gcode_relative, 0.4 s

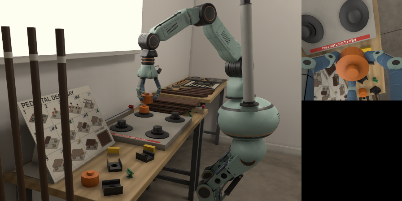R 342 461 233, -1 1 -100, -69 73 1, 52, tips 0 -33 146, 30 18 146, -30 17 146. Base. Camera -94 1638 499, 32 -92 -22, -94 -34 5

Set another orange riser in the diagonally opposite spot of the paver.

G91 G1 X0.7 Y-0.3 Z-40.3 A0.0 B0.0 C0.0 S36.9
M100 (index) 1.8 -1.3 0.5
M100 (middle) 0.1 -0.9 -0.4
